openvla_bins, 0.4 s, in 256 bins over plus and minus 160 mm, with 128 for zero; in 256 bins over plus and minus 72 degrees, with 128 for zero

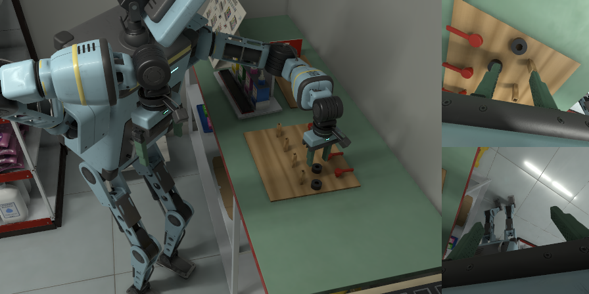R -136 -4 998, 1 75 66, -56 56 -62, 110. L 315 41 1417, 0 74 67, -90 29 -31, 49. Base. Camera 1091, 0 -75 -67

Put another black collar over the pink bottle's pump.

128 128 128 128 128 128 255 134 165 138 128 126 126 115 128 128 128
